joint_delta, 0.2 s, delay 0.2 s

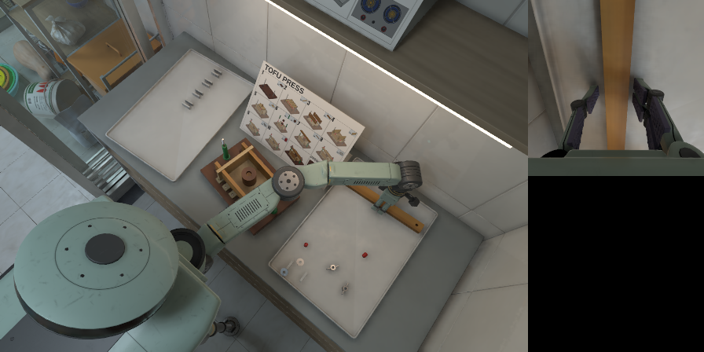R joints 8 98 97 44 79 90 36, 823 -350 26, 0 -1 -100, -100 -4 0, 56. Torso joints 615. Base. Camera 234 -267 1212, 31 24 -92, 63 -77 1

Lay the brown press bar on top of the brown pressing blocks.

R501500500499500501501471 B500500500
